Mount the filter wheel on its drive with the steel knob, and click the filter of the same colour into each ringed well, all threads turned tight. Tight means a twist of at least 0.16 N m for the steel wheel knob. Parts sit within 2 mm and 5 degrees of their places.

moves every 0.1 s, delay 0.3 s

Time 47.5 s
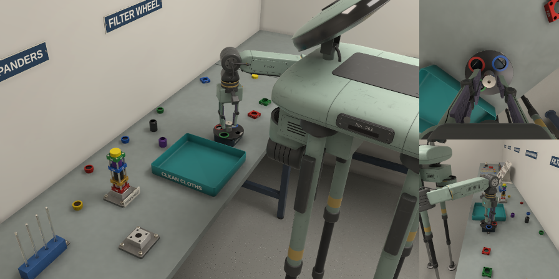C534 R519708583500600500595500530033e608662579

R500500500
hold
R500500500500501500483
R500500500500507500500
R500500500500516500500
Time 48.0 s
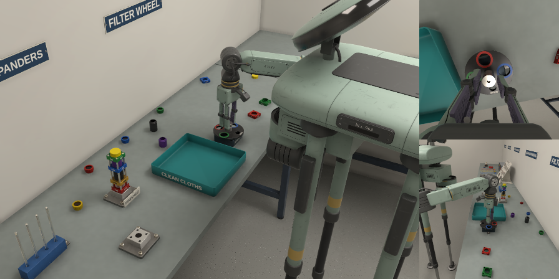C534 R519708583500600500570500571033e608663580

R500500500500531500500
R500500500500545500500
R500500500500551500500
R500500499500553500500e502474489
R500500499500553500500e501484493
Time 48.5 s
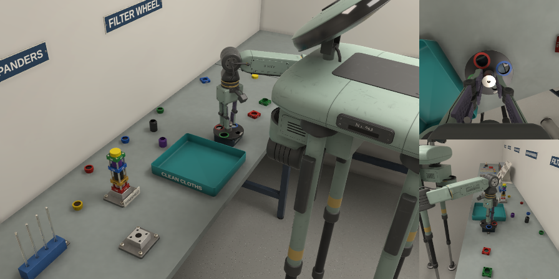C534 R519708583500600500585500552026e608661579

R500500500500554500500e500492496
R500500500500552500500e499500500
R499500500500553500500e500499500
R499500500500553500500e500503502
R499500500501553500500e500499500
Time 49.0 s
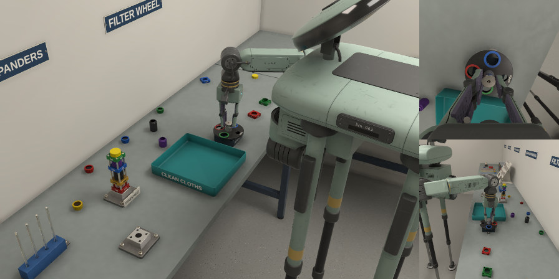C534 R519708583500600500592500461026e609652575

R499500500501553500500e501502501
R499500500500552500500e500498499
R499500500500553501500e499503501
R499500500501554501500e501497498
R499500500501553500500e500499500
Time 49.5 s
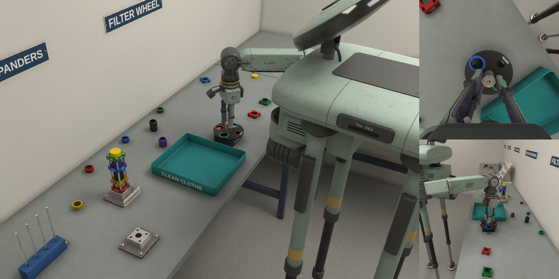C534 R519708583500600500519500402026e609652575

R499500501501553500500e500497499
R499500501500552500500e500501501
R499500501500553500500e500500500
R499500501501553500500e500504502
R500500501501553500500e500500500
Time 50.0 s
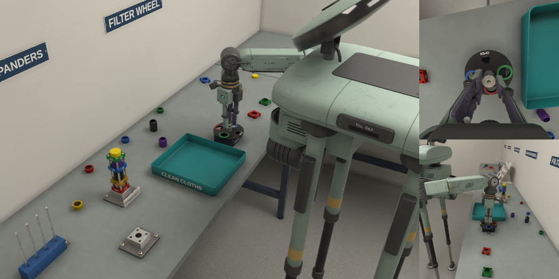C534 R519708583500600500430500429026e609651575

R500500501501554500500e500500500
R500500501500553500500e500497499
R500500500500554500500e500499500
R499500500500550500500
R500500500500533500500e500493496
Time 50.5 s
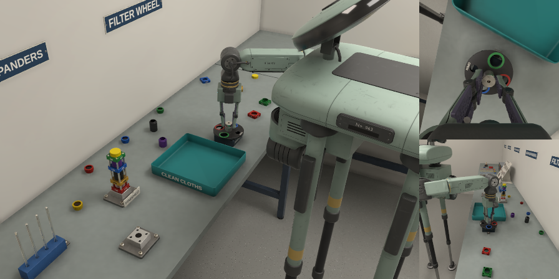C534 R519708583500600500402500518027e609652575

R500500500500513500500
hold
hold
R500500500500501500510
hold
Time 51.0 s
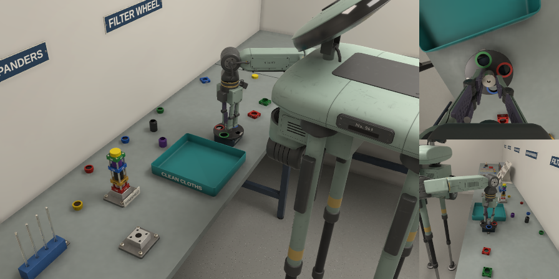C534 R519708583500600500434500575026e609650574

hold
R500500500500500500500
hold
hold
R491487496502498501508e493499504
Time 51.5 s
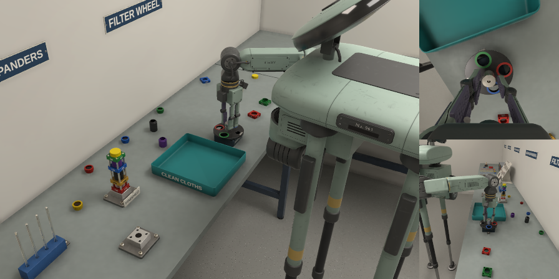C534 R519708583500600500434500575036e609650574

R480477491504495502500e484504512
R465480484507493505500e475501516
R455492479509492507500e469495515
R450498476510490509500
R450501476509489510500e465502516
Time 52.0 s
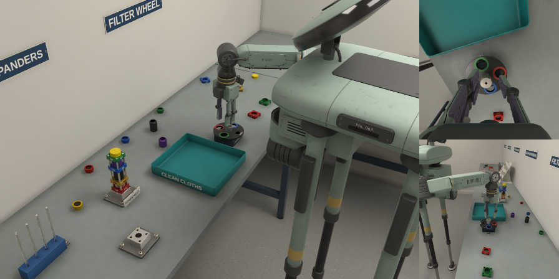C534 R513702581498600504431496572044e606650576

R450500476508487511500e462513520
R451501477507487510500e461511517
R449501477504488507500
R448500478501490504500
R449500479500492503500
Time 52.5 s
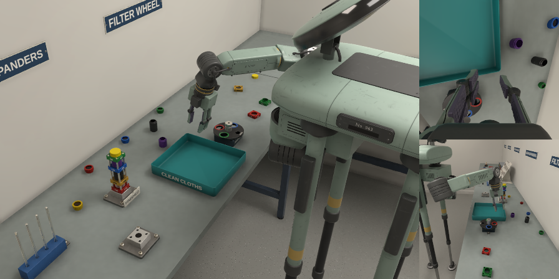C534 R487701569479596518421473555044e587650585

R448500478499493503500e444508505
R447500478499493502500e442517505
R448501478499492502500e445514500
R448500478500491502500
R450500478501491502500
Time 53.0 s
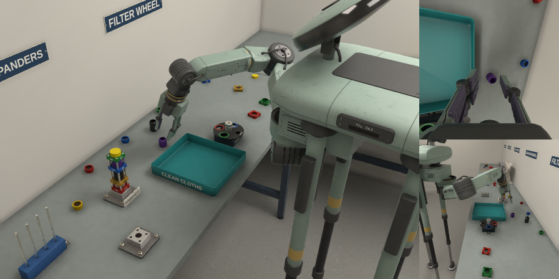C534 R460701557471594515415467541044e560651589

R449500478501491502500
R448500478501490502500
R449502479501490502500
R450505480502491503500
R450511480502491503500
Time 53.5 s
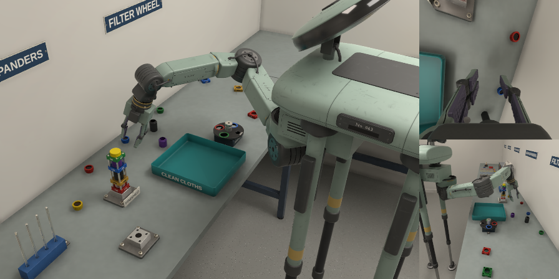C534 R432701545467594511410465527044e532654586

R454518481502491502500
R466523486502493502500
R480523492501495501500
R491515498501497501500
hold
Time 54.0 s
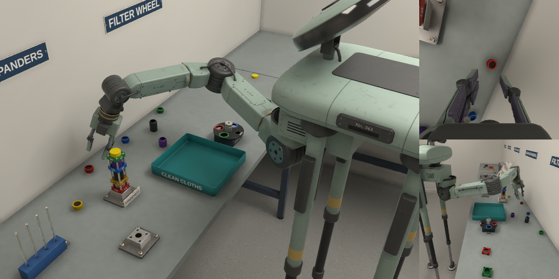C534 R406707535463593507408462510044e509658575

hold
hold
hold
R498503500501500494500
R495505500502501488500
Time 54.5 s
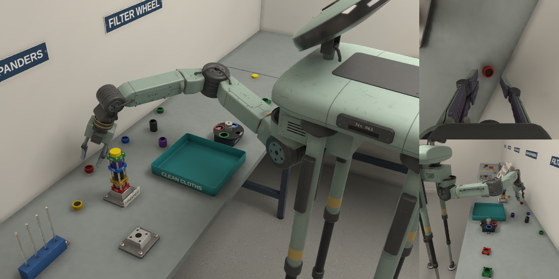C534 R403712533462592507408461506044e505661573

R493507499503501485500
R493508500504501483500
R493508500504502483500
R493508499504502484500
R495512499504501488500
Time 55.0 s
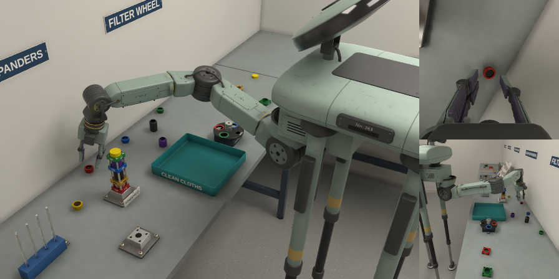C534 R401715533478597510403477506044e498661566

R497514500503500492475
R499511501501500496500
hold
R500501500
hold
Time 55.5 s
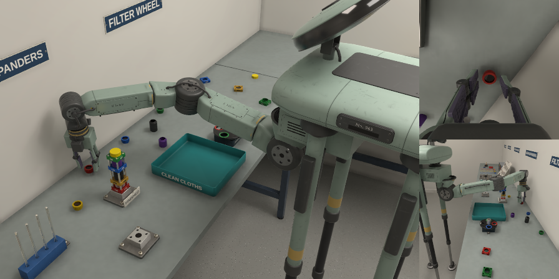C534 R398720533501599516400500508043e484664550

hold
hold
hold
R503483502500498502500
R508466504499494504500
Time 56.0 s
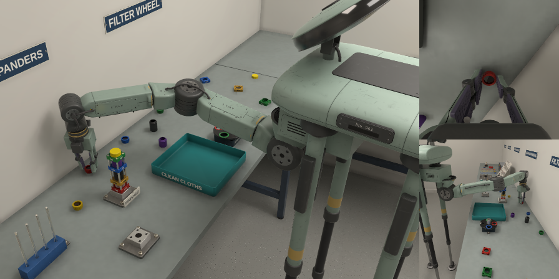C534 R398721533501599516400500508029e484665549

R519459509499490507500
R530465515499488510500
R539473519499487512500
R543480520499487512500e558493551
R545487521500487511500
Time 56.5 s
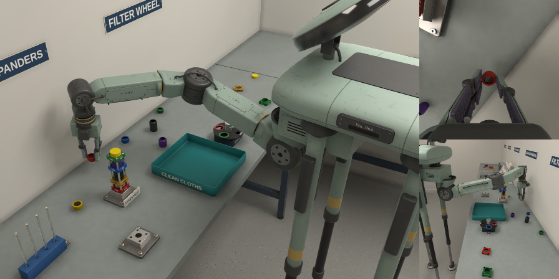C534 R404708536491598515400492497029e490658556

R548491523502487509500
R548496523504488505500
R549499524505488501500
R550500524506488498500
R549500524506488496500
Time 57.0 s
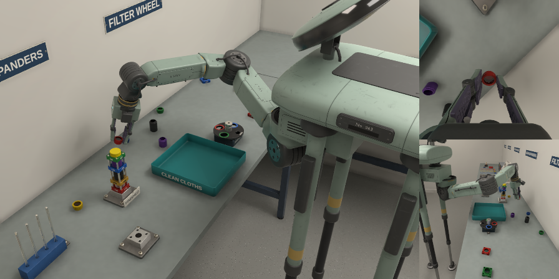C534 R427699547468594512408472474029e522654581

R550501525506488495500
R550501525506488494500
R549501524507488494500
R550500524507488494500e547509503
R550500525506488493500e545510500
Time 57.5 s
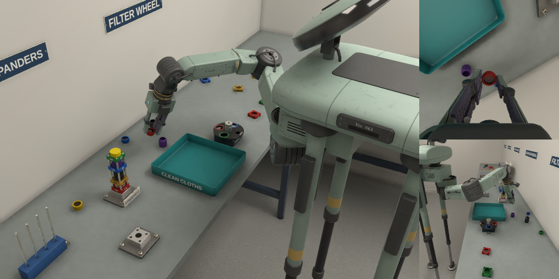C534 R453699559468594515415479451029e550654590

R549500525504488492500
R549500525502488490500
R549500526500487490500
R549500526498487490500
R549501526497487492500
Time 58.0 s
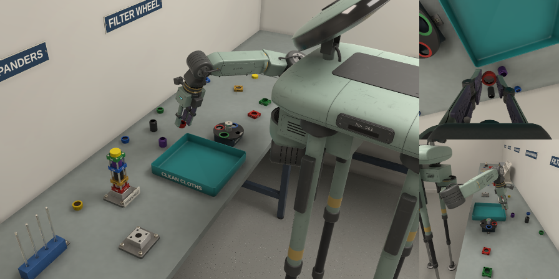C534 R480699572475595519427494432029e576658591

R549504526497487493500e544512485
R545508524496488495500e542508482
R530517515497491497500e529510487
R512523507
R502518502
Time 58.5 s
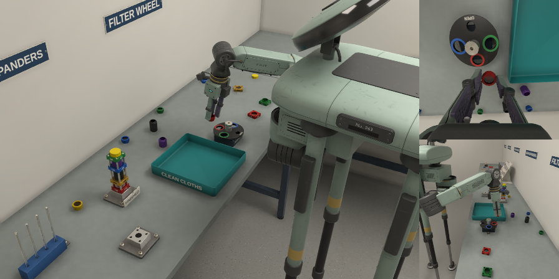C534 R506700585485598511445501417029e599665585

hold
hold
hold
R500500500500499500500
hold
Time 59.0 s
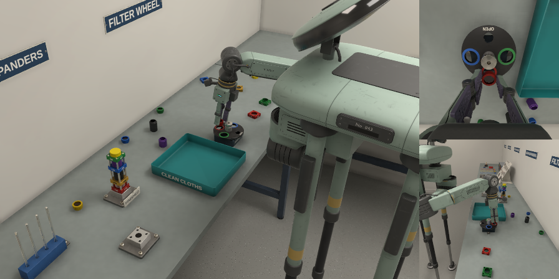C534 R511707588486599508450500414029e607670582

R500500500500500500500
hold
R500500500
hold
R500501500
R501504500
R501508500
R501510500
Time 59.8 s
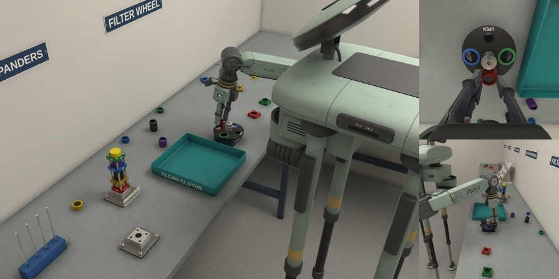C534 R511707588486599508450500413029e607670582

R500510500
R500510500
R500509500
R500508500
R500508500
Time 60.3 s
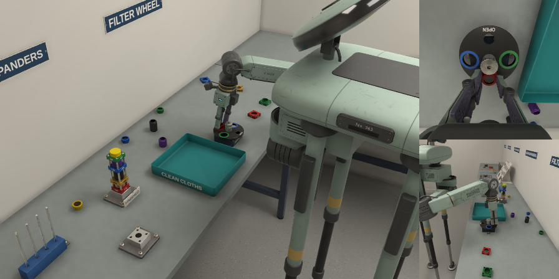C534 R511712588486599508450500413029e608672582

R500503500
R500498500
R500497500
hold
hold
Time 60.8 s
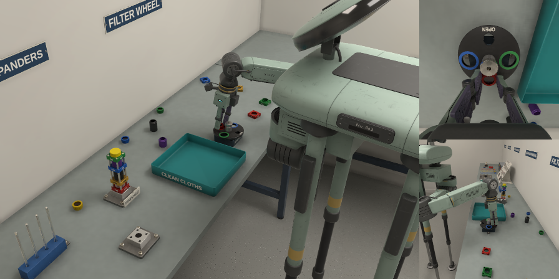C534 R511712588486599508450500413029e608672582

hold
hold
R500498500500500500510
R500498500500500500509
hold
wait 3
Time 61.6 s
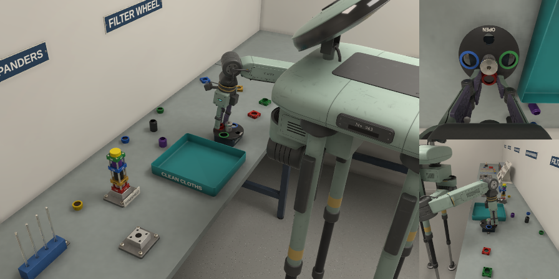C534 R511711588486599508450500413035e608672582

R499484500501498500505
R495470499501494500500
R482473497504483499500
R469486495507472498500
R462495495510467498500
R460498494511466498500
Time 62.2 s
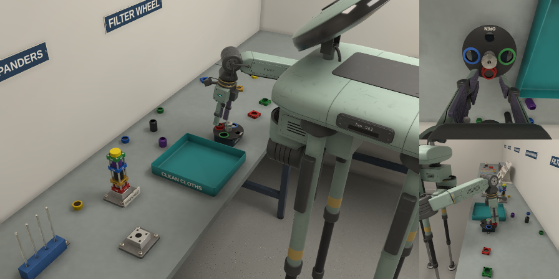C534 R510705588486599508453501411043e606668582

R460500494511466498500
R460500494511466499500
R461500495511467499500
R460500494512465499500
R460501494511466498500
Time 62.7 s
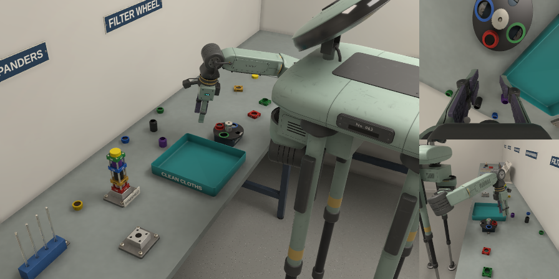C534 R491701585483597516510518402043e588665590

R459501495510466497500
R460500495509466496500
R459500495509465496500
R460500495509466496500
R460500495509466496500
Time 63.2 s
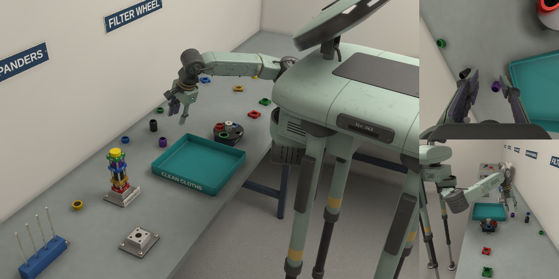C534 R470701582475594522565533431043e570664593

R460501495510466495500
R460502495510466495500e465502496
R460506495510466496500e465505495
R462510496510467496500e470506495
R465515496511468496500e474507495
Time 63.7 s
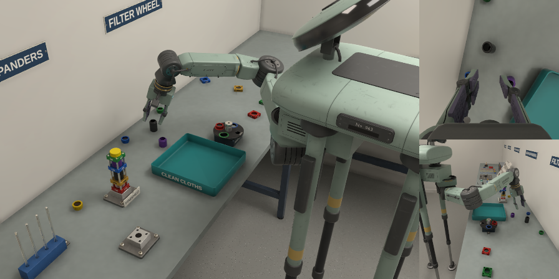C534 R448702580470593520594532490043e551663593

R469519496510469497500
R480519498508476497500
R490516499506484498500
R497509500503492499500
R500503500501497500500
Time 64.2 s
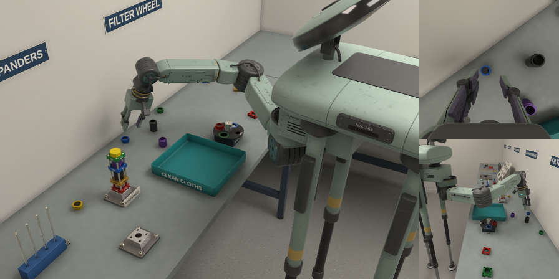C534 R428708577467593518584520550043e535666590

hold
hold
hold
R497505501499501495500
R494509502498501489500
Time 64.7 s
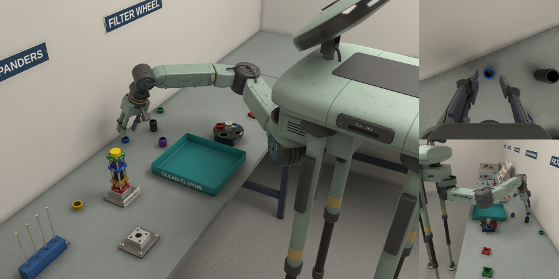C534 R426712577466592518575515564043e533668590

R492511503497501486500
R492511503496501486500
R494514502497500489500
R497516501499500493475
R499512501
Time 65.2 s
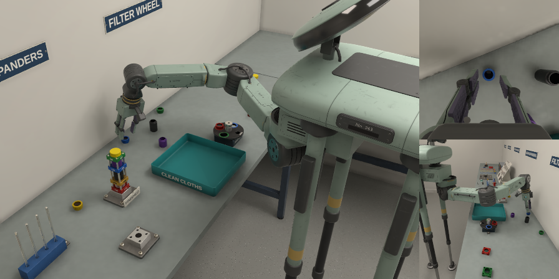C534 R424715578479597515578507563043e525668587

hold
hold
R500500500
hold
hold
